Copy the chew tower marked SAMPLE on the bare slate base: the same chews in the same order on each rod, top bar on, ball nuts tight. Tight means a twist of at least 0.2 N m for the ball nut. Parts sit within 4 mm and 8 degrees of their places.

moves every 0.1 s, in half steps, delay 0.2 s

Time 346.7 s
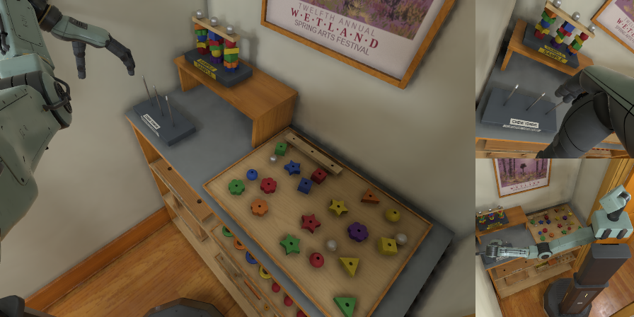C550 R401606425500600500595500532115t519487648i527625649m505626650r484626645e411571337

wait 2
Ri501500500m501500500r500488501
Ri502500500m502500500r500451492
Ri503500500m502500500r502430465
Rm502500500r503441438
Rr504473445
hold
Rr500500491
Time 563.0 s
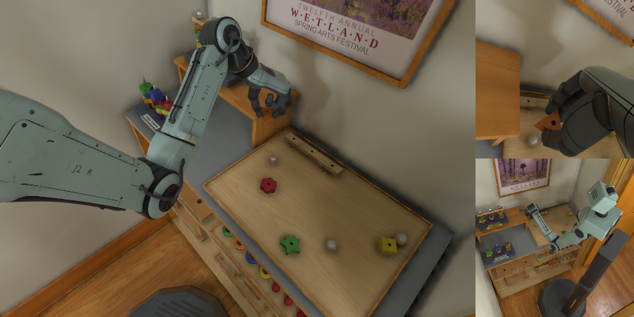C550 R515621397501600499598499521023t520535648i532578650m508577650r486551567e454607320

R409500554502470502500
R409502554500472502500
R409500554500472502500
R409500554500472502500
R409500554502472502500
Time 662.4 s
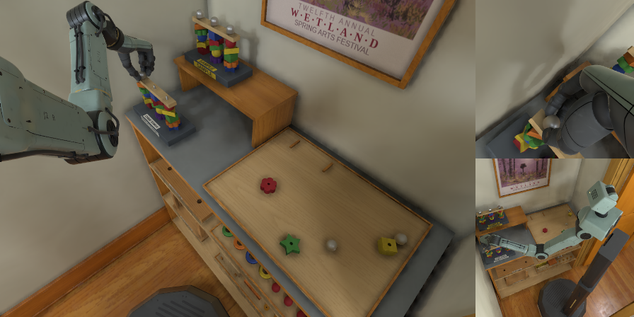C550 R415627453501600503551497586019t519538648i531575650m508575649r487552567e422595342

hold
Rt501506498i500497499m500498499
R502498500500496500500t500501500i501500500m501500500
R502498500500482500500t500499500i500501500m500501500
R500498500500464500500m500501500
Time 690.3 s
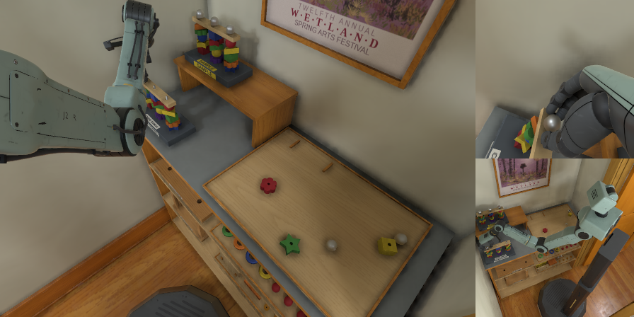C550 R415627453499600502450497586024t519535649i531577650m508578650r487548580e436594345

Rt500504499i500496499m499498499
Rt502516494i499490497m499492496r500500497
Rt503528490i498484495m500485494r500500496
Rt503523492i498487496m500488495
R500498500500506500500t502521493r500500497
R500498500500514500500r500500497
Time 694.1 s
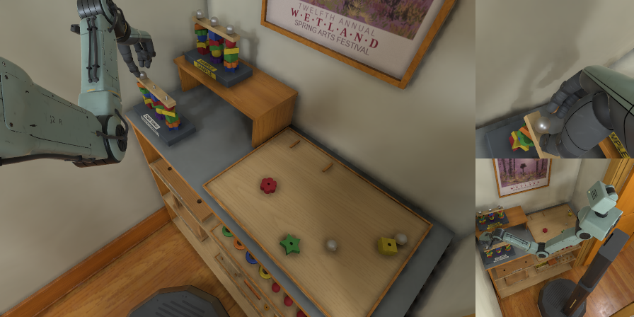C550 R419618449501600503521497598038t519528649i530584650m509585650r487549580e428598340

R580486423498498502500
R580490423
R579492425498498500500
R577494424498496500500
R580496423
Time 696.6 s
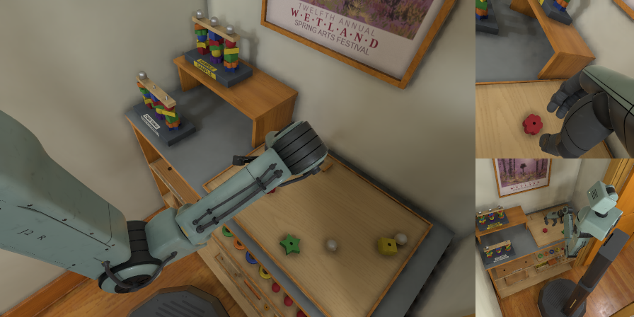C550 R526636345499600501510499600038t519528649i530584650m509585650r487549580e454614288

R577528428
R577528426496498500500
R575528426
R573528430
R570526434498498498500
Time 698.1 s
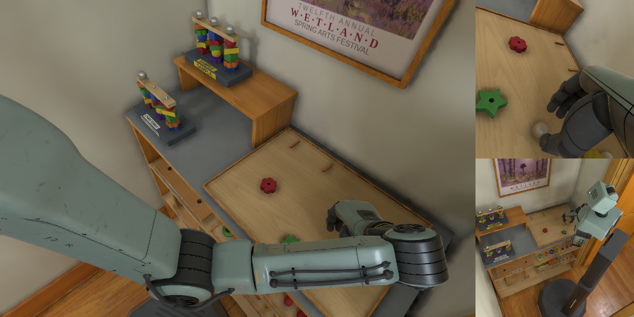C550 R560653313500600500507500600038t519528649i530584650m509585650r487549580e477607282

R498540500
R498536500
R500528500
R500514500
R500504500
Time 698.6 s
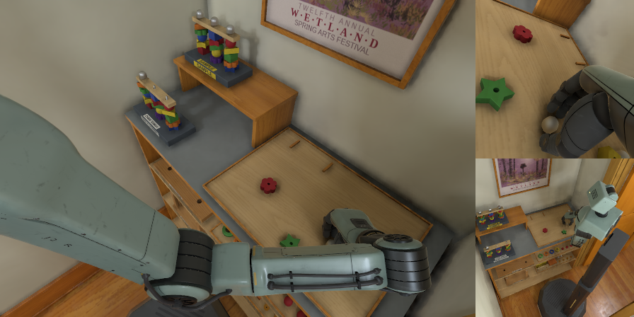C550 R559662313500600500507500600038t519528649i530584650m509585650r487549580e477608282

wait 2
Rt500504500i500495500m500497500
Rt500507500i500493500m500493500
Rt500505500i500493499m500490500
Rt500504500i500494499m500495500
Rt500504500m499496500
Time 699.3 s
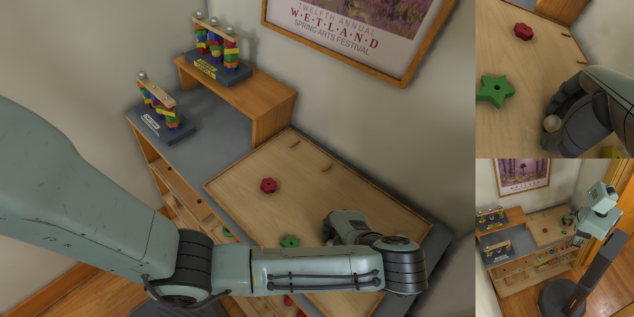C550 R560664313500600500507500600028t520533649i530579650m509580650r487549580e476608282

Rt500504500i500498500
Rt500503499m500498499
Rt501510497i499496499m500495498r500500497
Rt501516495i499493498m500493497r500500496
Rt501514496
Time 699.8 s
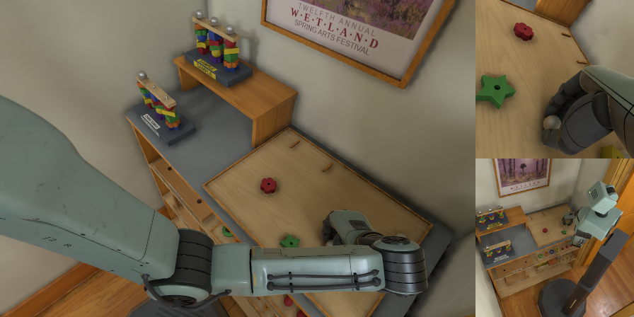C550 R560664313500600500507500600021t520535649i531575650m508575650r487549580e476608282

R498488500t501514496i499491497m499492497r500500497
R498466502500498500500r500500497
R484452516500494500500r500500497
R463450538500490502500i499492498r500501497
R443460556500484502500r500501497
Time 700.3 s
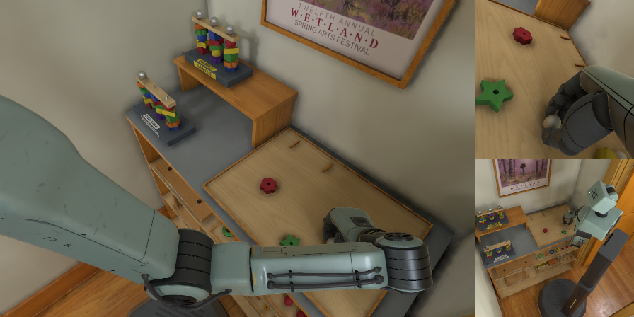C550 R559659313501600500506500600018t520537648i530574649m507573649r487549574e476608282

R434468569500480500500
R429474572500480500500t500513496m500494498r500501497
R427474572500480502500i499493498r500501497
R427474572502478502500t500512497
R429476572502478502500r500501499
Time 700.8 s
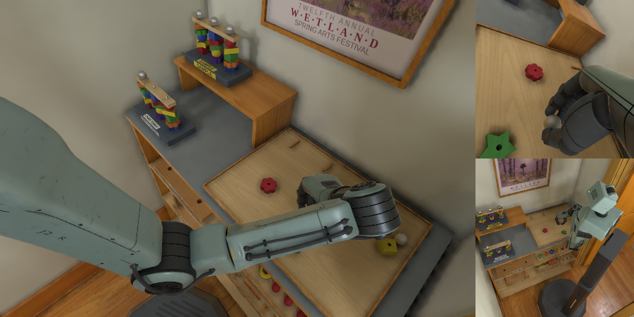C550 R540648332501600499488501599018t520537648i531574650m507574649r487551569e467611288

R429476574502480502500t501511497m500494498
R427476574502478502500i499494498m500495498
R427474574502478502500t500510497
R429474572502480502500i499495498
R429474572502480502500t500510498m500496499
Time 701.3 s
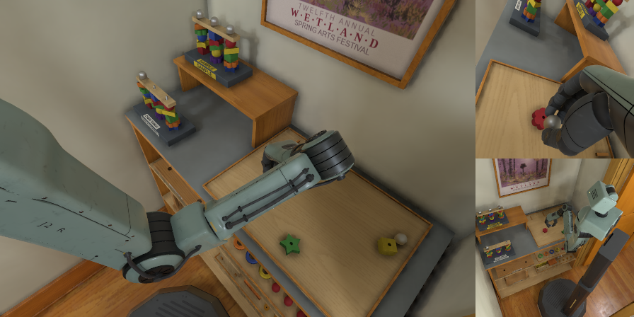C550 R520641352501600499467501595018t520537648i531574650m507573649r487551568e461612293

R429474574502478502500t501511497
R429474574502478502500t501512497i499494498m500495498
R429474574502480502500
R429474572502480500500t501511497
R429474572502480500500
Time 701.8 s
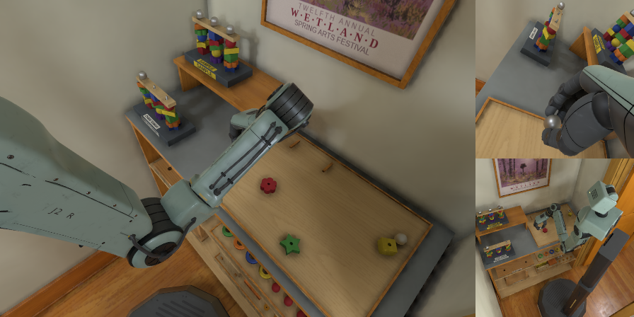C550 R500634373500600499449501586018t519537648i531574649m508574650r487551568e459612300

R429474574502480502500
R429474574502478502500
R429476574502478502500
R429476574502480502500
R429476574502480502500
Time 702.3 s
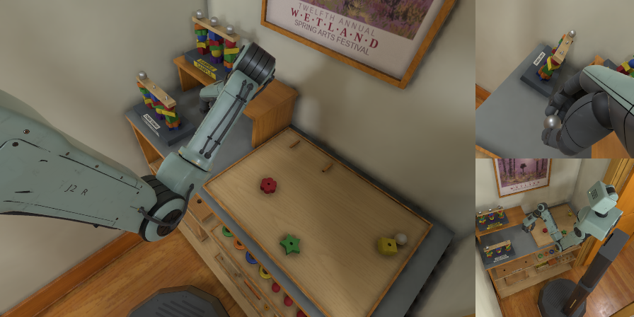C550 R482628391501600499434501576018t520537648i531574649m508573649r487551568e459610310

R427480574502478500500
R427484576502478500500
R427486576502480502500
R427488576500480502500
R427490576502478502500
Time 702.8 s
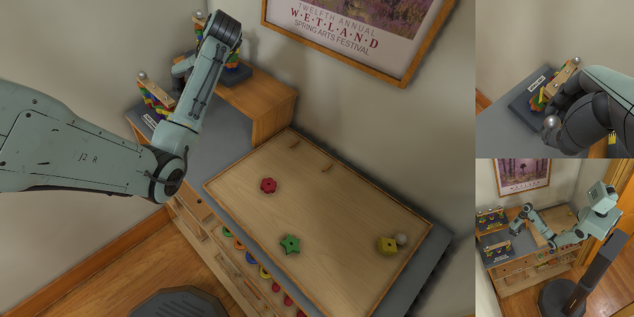C550 R462623411501600499420501561018t520537648i531574649m508573649r487551568e457604325

R427492576502478500500
R427496576502480500500
R429498572502480502500
R434498567502480502500
R445498558504484500500
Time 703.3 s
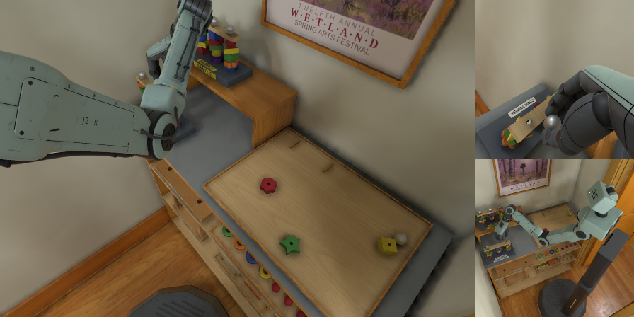C550 R440621433500600498409501541018t520537648i531574649m508573649r487551568e451591347

R459498543504490500500
R475498525502494500500
R493498511
hold
hold
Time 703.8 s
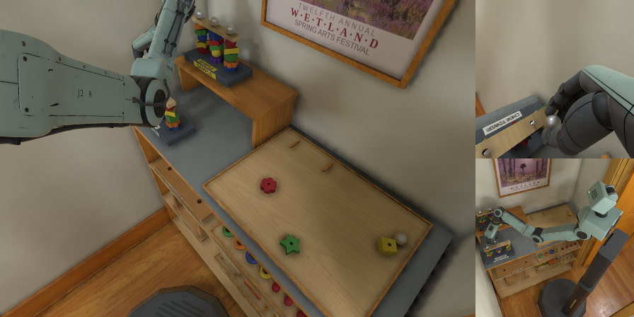C550 R430621443500600499405501532018t520537648i531574649m508573649r487551568e448584356

hold
R494502483
R490504469
R491510473
R494514483
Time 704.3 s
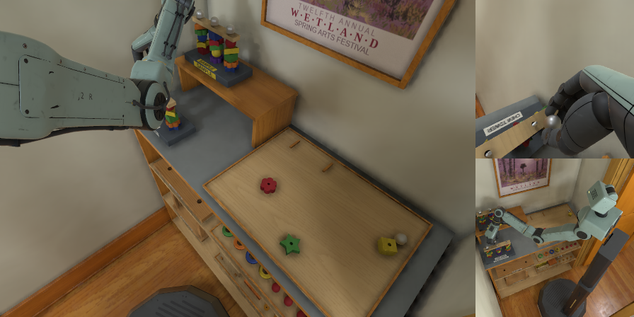C550 R429621440500600500405500533018t520537648i531574649m508573649r487551568e447587353

R499516494
R500516500
R500516502
R500514500
hold
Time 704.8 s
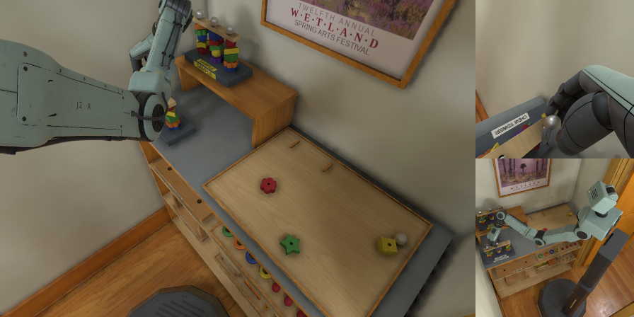C550 R428626438500600500405500533018t520537648i531574649m508573649r487551568e446589351

R500502500
hold
Rt500512497i498493498m501495498
R500502500500504500500
R500502500500524500500
R500502500500550500500
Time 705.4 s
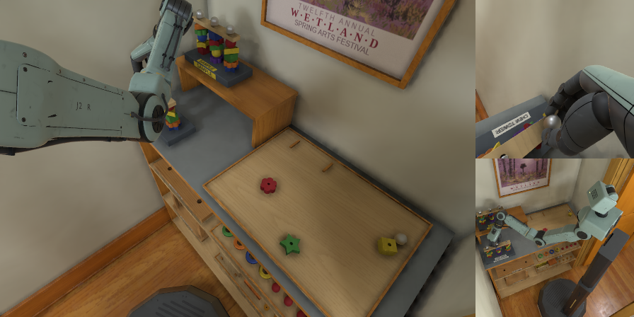C550 R428626438500600500405500533018t520537648i531574649m508573649r487551568e446589351

R500502498500566500500
R500502498500576500500
R500502500500578500500
R500502500500576500500
R500502500500574498500
